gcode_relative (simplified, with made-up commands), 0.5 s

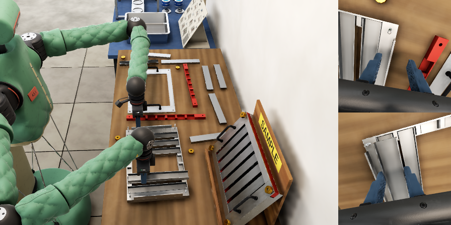R 665 -396 89, -1 -1 -100, -8 100 0, 35. L 618 -51 63, 0 0 -100, -11 99 0, 48. Base. Camera 747 -1233 1154, 1 75 -66, 100 0 2

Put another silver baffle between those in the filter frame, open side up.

T1 G91 G1 X-18.3 Y77.2 Z-29.9 A0.0 B1.4 C1.0 S27.2
T2 G91 G1 X-19.7 Y116.2 Z0.3
